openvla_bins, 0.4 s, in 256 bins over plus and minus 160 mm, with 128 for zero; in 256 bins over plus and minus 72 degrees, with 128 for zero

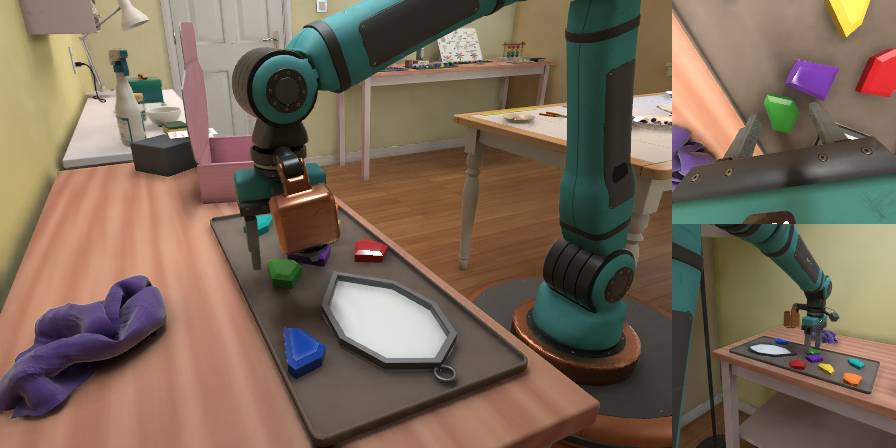R -70 43 625, 1 91 41, 96 -13 25, 68. Camera 326, -1 -91 -40

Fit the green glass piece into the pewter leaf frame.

128 131 130 128 128 128 159
